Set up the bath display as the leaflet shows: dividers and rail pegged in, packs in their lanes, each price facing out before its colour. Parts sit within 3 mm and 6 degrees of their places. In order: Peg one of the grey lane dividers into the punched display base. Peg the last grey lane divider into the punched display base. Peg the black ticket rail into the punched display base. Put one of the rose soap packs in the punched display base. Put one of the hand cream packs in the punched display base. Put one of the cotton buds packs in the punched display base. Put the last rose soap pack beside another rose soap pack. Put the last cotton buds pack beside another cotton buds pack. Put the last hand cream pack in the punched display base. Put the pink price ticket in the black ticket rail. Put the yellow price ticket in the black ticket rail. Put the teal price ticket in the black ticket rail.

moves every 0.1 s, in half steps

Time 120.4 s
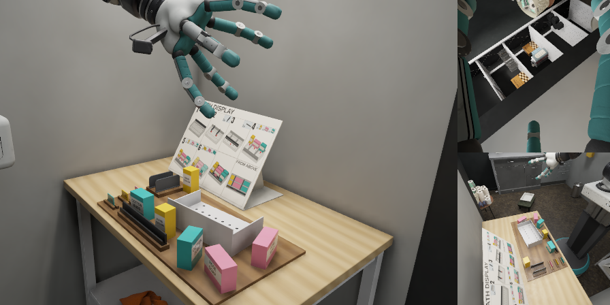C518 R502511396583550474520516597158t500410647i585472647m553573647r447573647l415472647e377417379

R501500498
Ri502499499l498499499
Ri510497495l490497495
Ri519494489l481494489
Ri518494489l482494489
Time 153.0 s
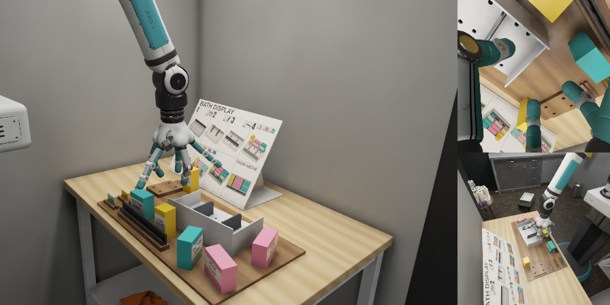C518 R463591475504600504443499582071t500456647i613464629m526535647r474535647l387463629e422440440

R407496538495516506500
R410506535495514506500
R419520530496512505500
R443534522498510504500
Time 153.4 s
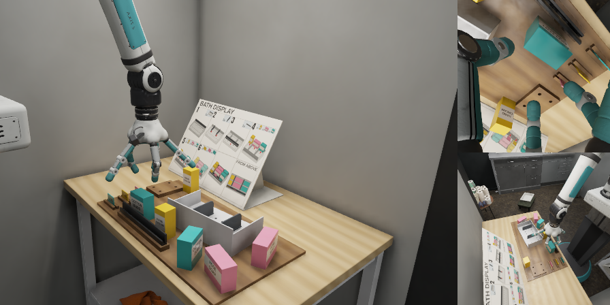C518 R445593483501600500451501587073t500455647i613464629m526536647r474536647l387463629e414439447

R474548508
R496542498
R502520496
hold
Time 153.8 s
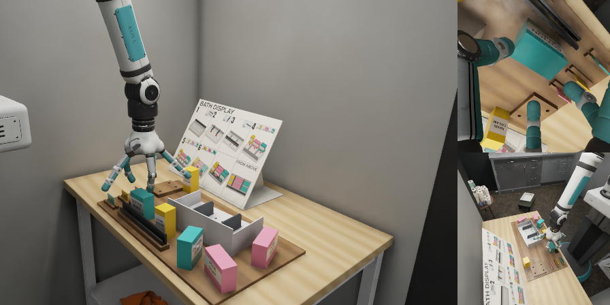C518 R443600483500600500453500588073t500455647i613464629m526536647r473536647l387463629e416445452

R499498497
hold
hold
hold
R502498496
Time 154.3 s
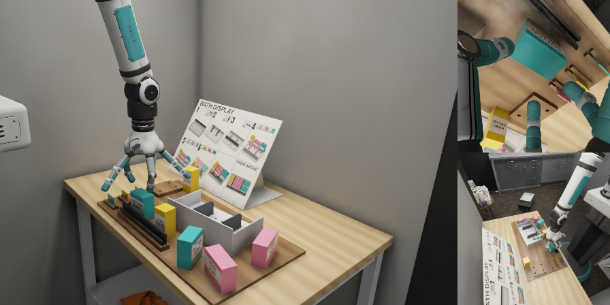C518 R443600483500600500453500588073t500455647i613464629m526536647r474536647l387463629e416445452

hold
R502498496
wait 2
R501510498
R501524498
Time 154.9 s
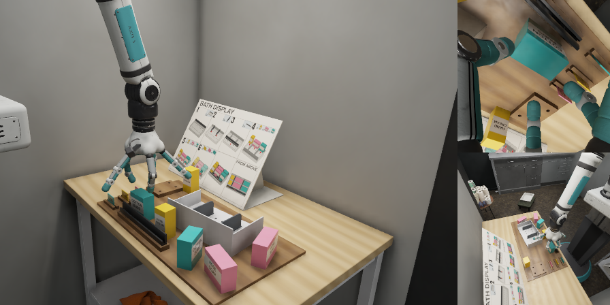C518 R443601483500600500453500588073t500455647i613464629m526536647r474536647l387463629e417445452

R501528498
R499526497
R499520497
R499514497
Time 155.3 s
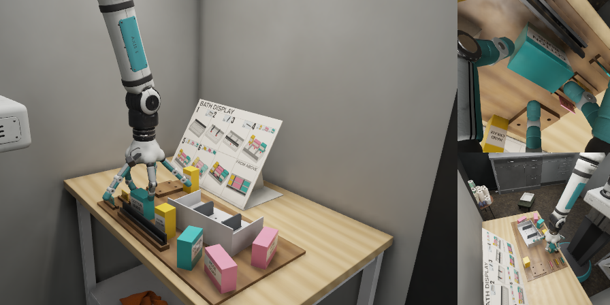C518 R443607483500600500453500588073t500455647i613464629m526536647r474536647l387463629e419449455

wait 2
R501498498
hold
Rt500502500m499498500r501499500
Rt500505500m497496500r503496500
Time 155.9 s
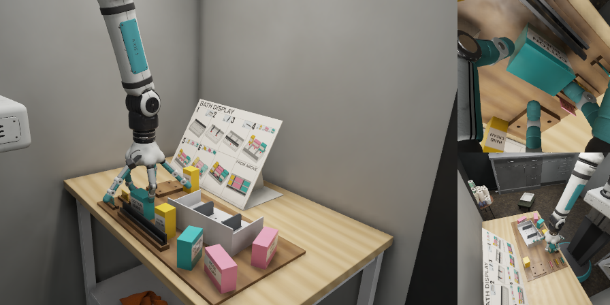C518 R443608483500600500453500588073t500456647i613464629m526536647r474536647l387463629e419450455

Rt500505500m497496500
Rt500505500m497496500r503496500
Rt500501500m500499500r503496500
Rt500503499i499500501m499498499r501499499
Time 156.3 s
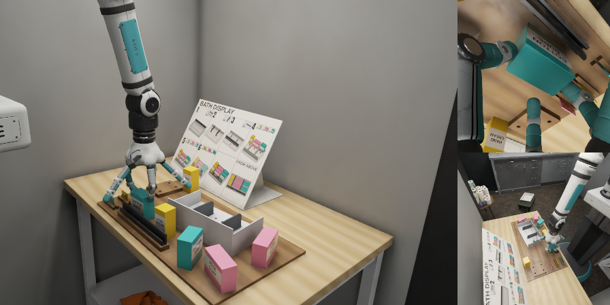C518 R443608483500600500453500588064t500460647i613464629m524533647r477532647l387463629e419450455

Rt500506498i496501504m497495498r502497499l503501502
Rt500507498i494502505m496494498r502497499l507502506
R499496497t500507498i494502505
R501484498i494502505m496493498r502498499l506502505
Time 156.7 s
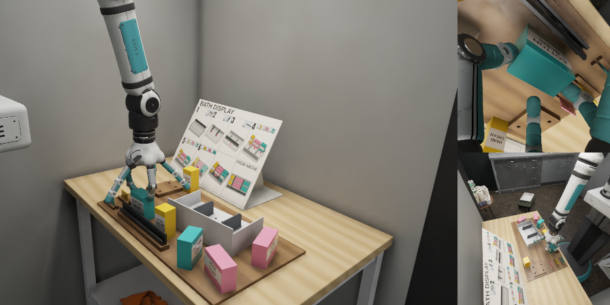C518 R443608483500600500453500588060t500462646i607465634m523534646r479529646l393465634e419450455

R502468501i494502505m496492498r501498499l506502505
R511450510t500506498i494502505l506502505
R525440523i494502504l506502504
R542448542i494502504
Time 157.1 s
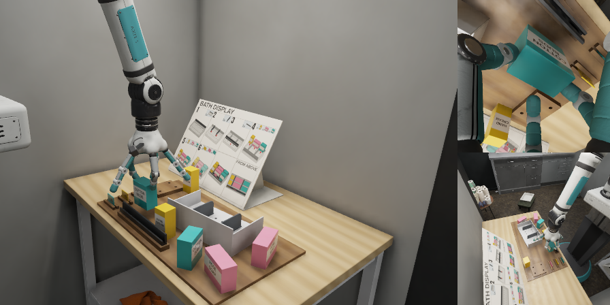C518 R446599486500600500453500588059t500462646i601467639m523534646r480527645l399467639e416445452

R549472554i494502504l502501501
R538514542i494502503l504501502
R519548520l505502503
R507552503
